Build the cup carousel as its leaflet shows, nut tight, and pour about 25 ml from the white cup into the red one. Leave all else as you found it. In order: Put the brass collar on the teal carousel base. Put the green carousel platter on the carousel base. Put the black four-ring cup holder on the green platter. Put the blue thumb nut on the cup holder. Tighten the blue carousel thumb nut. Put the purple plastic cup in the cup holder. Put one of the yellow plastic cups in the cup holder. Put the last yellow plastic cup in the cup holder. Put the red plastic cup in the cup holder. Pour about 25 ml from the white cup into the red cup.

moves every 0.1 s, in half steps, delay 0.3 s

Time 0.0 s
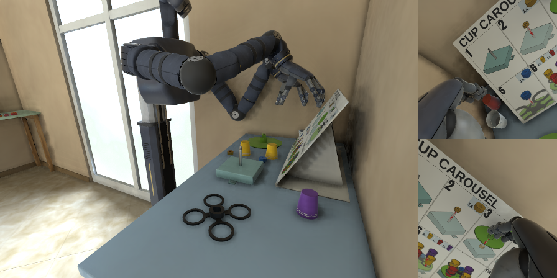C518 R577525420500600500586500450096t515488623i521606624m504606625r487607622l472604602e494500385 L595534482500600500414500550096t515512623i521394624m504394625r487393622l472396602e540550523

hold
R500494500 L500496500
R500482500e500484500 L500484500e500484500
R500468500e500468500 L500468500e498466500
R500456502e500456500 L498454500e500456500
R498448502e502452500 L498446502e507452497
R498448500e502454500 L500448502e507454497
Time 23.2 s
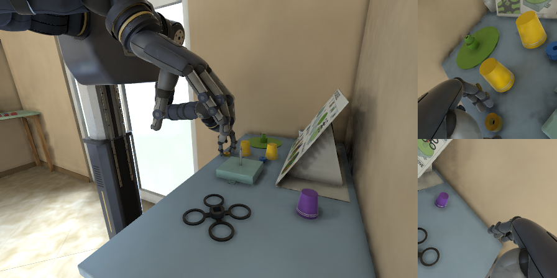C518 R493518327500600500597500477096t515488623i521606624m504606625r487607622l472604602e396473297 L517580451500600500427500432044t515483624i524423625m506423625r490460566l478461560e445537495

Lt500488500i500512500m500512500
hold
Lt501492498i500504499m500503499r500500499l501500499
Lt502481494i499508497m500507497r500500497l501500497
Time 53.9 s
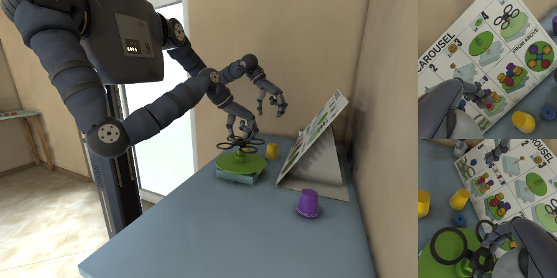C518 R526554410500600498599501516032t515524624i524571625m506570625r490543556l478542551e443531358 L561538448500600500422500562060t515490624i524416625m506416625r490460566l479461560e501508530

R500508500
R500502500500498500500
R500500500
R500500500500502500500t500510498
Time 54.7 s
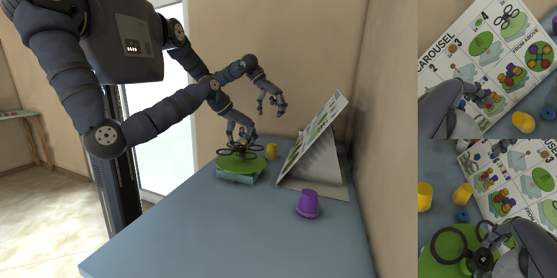C518 R525558410500600498599501516032t514524624i523571625m506571625r490543556l478542551e441532358 L561538448500600500422500562060t515490624i524416625m506416625r490460566l479461560e501508530

R500500498500504500500
R500500500
R502500502500498500500
R500502500
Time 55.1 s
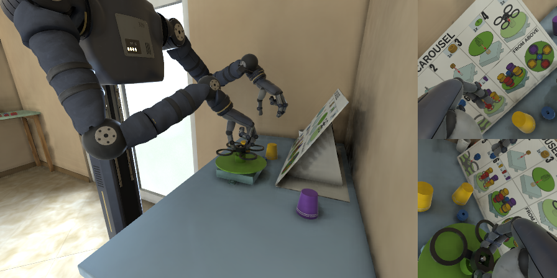C518 R526558410500600498599501515032t514524624i523571625m506571625r490543556l478542551e441532358 L561538448500600500422500562060t515490624i524416625m506416625r490460566l479461560e501508530

R498504500
hold
hold
hold
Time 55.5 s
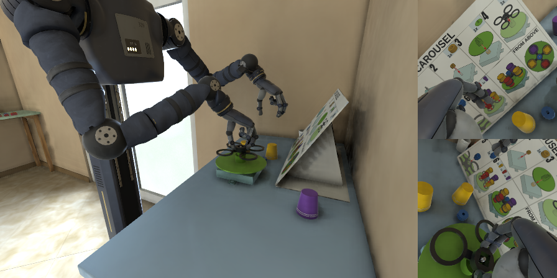C518 R526558410500600498599501516032t514524624i523571625m506571625r490543556l478542551e441532358 L561538448500600500422500562060t515490624i524416625m506416625r490460566l479461560e501508530

R500514500
R500524500
R500518500
hold
hold
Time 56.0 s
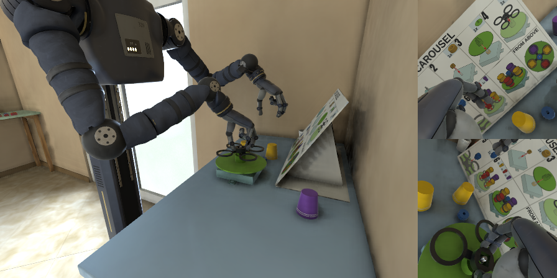C518 R526561410500600498599501516032t514524624i523571625m506571625r490543556l478542551e440532358 L561538448500600500422500562060t515490624i524416625m506416625r490460566l479461560e501508530

Rt501507499i500496499m500497499
Rt500502500i500499500m500499500
Rt500499500i500501500m500501500
Rt500498500i500502500m500502500
Rt500497500i500504500m500504500
Rt500496500i500505500m500505500
Rt500494500i500507500m500505500r500498503l500498504
Rt501495500i500506500r500497504l500499503
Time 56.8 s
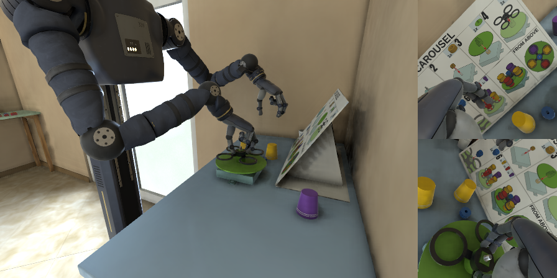C518 R526562410500600498599501516036t514522624i524573625m506572625r490543556l478542551e440533358 L561538448500600500422500562060t515490624i524416625m506416625r490460566l479461560e501508530

Ri500505500m500502500r500498507l501498506
hold
R500498500i500502500r500499503l500500503 Lt500494500i500504500m500504500
R500478500r500500502l500500502 L495506493500506500500t500493500i500505500m500505500
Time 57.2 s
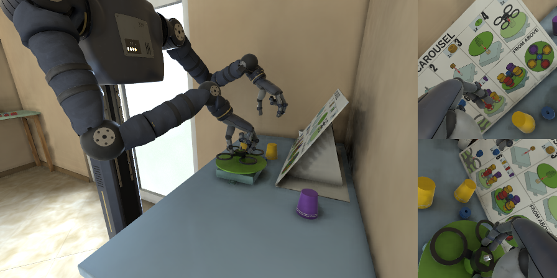C518 R526562410500600498599501516048t515516624i524579625m506578625r490541559l478540554e440533358 L561538448500600500422500562060t515490624i524416625m506416625r490460566l479461560e501508530

R500450498t500495500i500504500m500504500r500500502 L491514484500514500500i500505500m500505500
R502424490t500494500m500506500r500500502e529482487 L488520476500524500500t500499500i500501500m500501500
R504412478500498500500i500502500r500500502l501500501 L483524471500530500500t500494500i500503500m500503500r500500499l500500499
R514432446500494500500 L481528468500530500500t500499500i500502500m500502500r499500500l500499500
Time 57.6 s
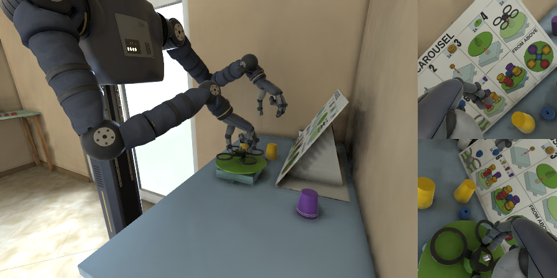C518 R526557410500600498599500516051t515515624i524582625m506579625r490540564l478539558e442532358 L560540446500600500425500566049t515485624i524420625m506420625r490460566l479461560e501509529

R521464414502492502500 L482528466500530500500t500496500i500503500m500503500r500500499l500500499
R524484397502490502500 L482528466500532500500t500502500i500501500m500501500r500500501l500500501
R525490393502490500500 L482528466500532500500
R525492395500490500500 L481530468498532500500m500499500
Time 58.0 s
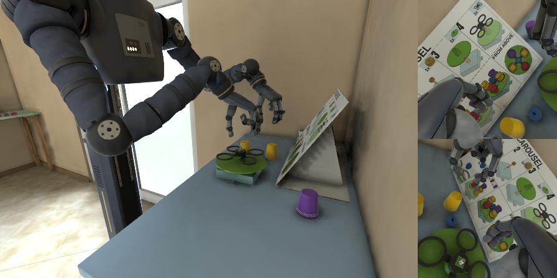C518 R528543399500600498598501520060t515510624i524584625m506584625r490540566l479539559e446527350 L556546440500600500442500581044t515482624i524423625m506423625r490460566l479461559e502510527

R524492397500490498500 L483536471498530500500
R524492397502492498500 L486558475500524500500r500500499l500500499
R527492395502492500500 L489572482500518500500e488528476
R527492395500490500500 L492566490500510500500
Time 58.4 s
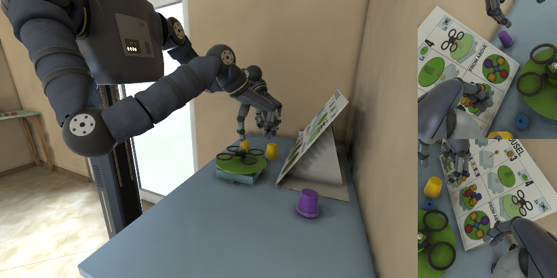C518 R533541378500600499596501527060t515510624i524584625m506584625r490540566l479539559e444521337 L553551433500600500461500592045t515483624i524423625m506423625r490460567l479461560e504512523

R524492399500490500500 L496550497
R518492418502492500500 L500528500
R512494441
R508498469500498498500
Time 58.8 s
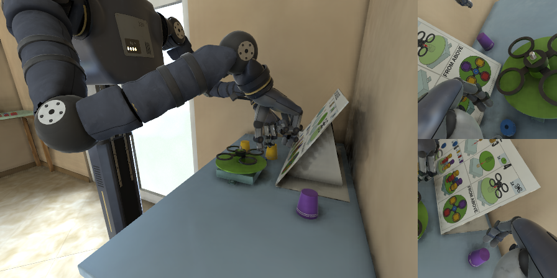C518 R540539353500600500594500535060t515510624i524584625m506584625r490540566l479539559e444514328 L551566430500600500471500596046t515483624i524423625m506422625r490460566l479461559e502517519

hold
hold
L500500502
hold
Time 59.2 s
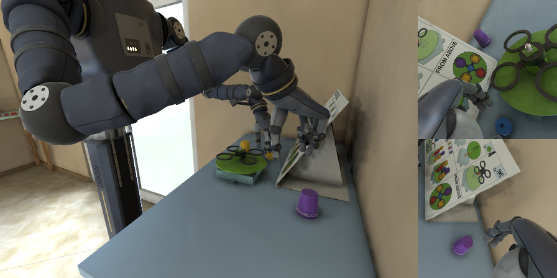C518 R542538344500600501593499537060t515510624i524584625m506584625r490540566l479539559e444512325 L551568430500600500471500596046t515483624i524423625m506423625r490460566l479461559e501517519

hold
L500516500
L500532500
L500538500
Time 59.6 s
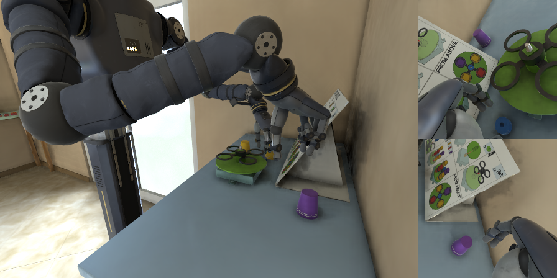C518 R542538344500600500593499537060t515510624i524584625m506584625r490540566l479539559e444512325 L551568430500600500471500596046t515483624i524423625m506423625r490460566l479461559e501517519

L500536500
L500532500
L500524500
L500512500
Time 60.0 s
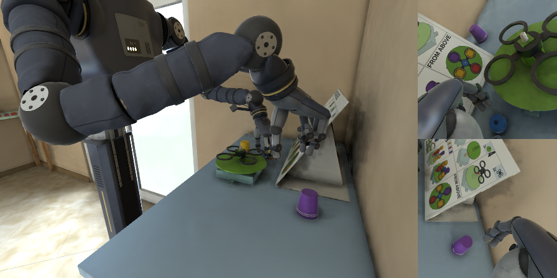C518 R542538345500600500593499537060t515510624i524584625m506584625r490540566l479539559e444512325 L551576430500600500471500596046t515483624i524423625m506422625r490460566l479461559e500519518

L500504500
hold
Lt500496500i500504500m500504500
Lt500488500i500512500m500512500
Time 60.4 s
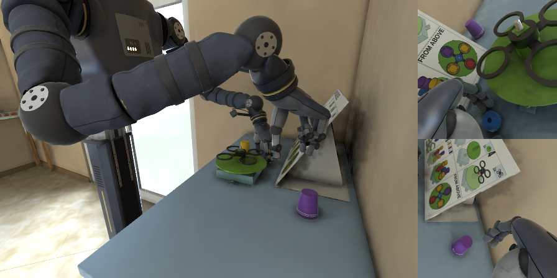C518 R542538345500600500593499537060t515510624i524584625m506584625r490540566l479539559e444512325 L551579430500600500471500596045t515483624i524423625m506423625r490460566l479461559e499520517

Lt500491500i500509500m500509500
Lt500492499i500504499m500504499
Lt500499500i500503500m500503500
Lt500499500i500502500m500502500
Lt501489497i499508498m500507498r500500498l500500499
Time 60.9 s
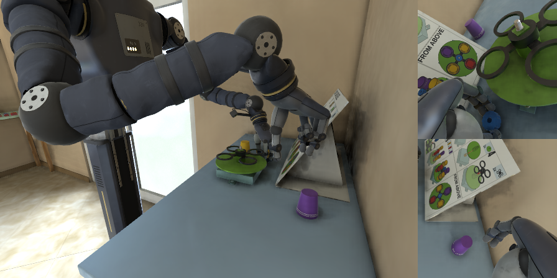C518 R542538345500600500593499537060t515510624i524584625m506584625r490540566l479539559e444512325 L551579430500600500471500596027t515474624i524432625m506432625r490460566l479461559e499520517

Lt502478493i499511497m500511496r500500497l501500497
L500496500t502478493
L500478500500496502500t502480494r500500497l501499497
L500456500500492502500t502483495m499509497r500500497l501499497
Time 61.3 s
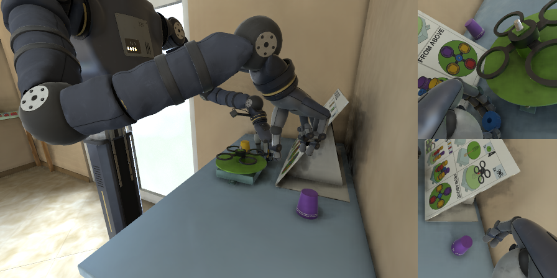C518 R542538345500600500593499537060t515510624i524584625m506584625r490540566l479539559e444512325 L551579430500600500471500596022t515472624i524435625m506435625r490460564l479461557e499520517

L500430500500488500500t502485496i498509498m499508497
L498410500500486500500t501487497i498508498m499507498r500500497l500500498
L494404497500482500500t501488497i499507498m500506498l500500498
L489412492500476500500t501490497i499506498m500505498r500499497l500500498
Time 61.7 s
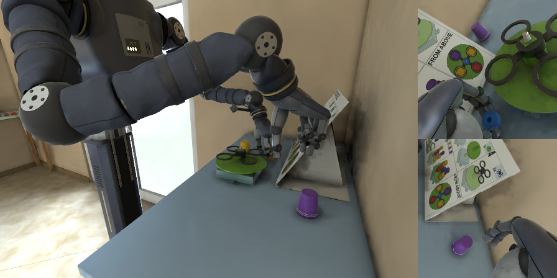C518 R542538345500600500593499537060t515510624i524584625m506584625r490540566l479539559e444512325 L551567430500600500465500594022t515472624i524435625m506435625r490460560l479460554e500518519

L477434482500472500500t501491498i499505499m500504499l500499498
L468456474500468500500t501492498i499504499m500503499
L461478469502466500500t501491498r499499499
L459490466502466500500l500499499
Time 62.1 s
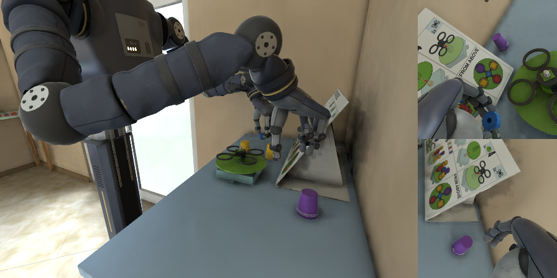C518 R542538345500600500593499537060t515510624i524584625m506584625r490540566l479539559e444512325 L548551428500600500450500587023t515473624i524435625m506435625r491459558l479460552e501517519

L459496466500466500500r499499499
L457498466500466500500r500499499
L457498466500468500500
L457498466500468500500
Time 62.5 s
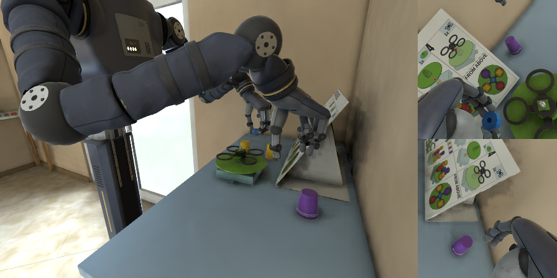C518 R542538345500600500593499537060t515510624i524584625m506584625r490540566l479539559e444512325 L540548421500600500429500571023t515473624i524435625m506434625r490458557l478459551e497525510

L457498466502466500500
L459502468502468500500
L470514476500478500500
L482524487500486500500
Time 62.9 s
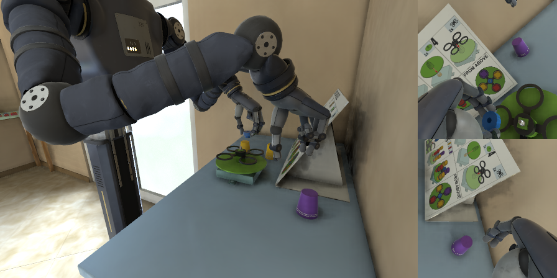C518 R542538345500600500593499537060t515510624i524584625m506584625r490540566l479539559e444512325 L529547413500600500412500547023t515473624i524435625m506434625r490458556l478458551e490533497

L493518495
hold
hold
hold
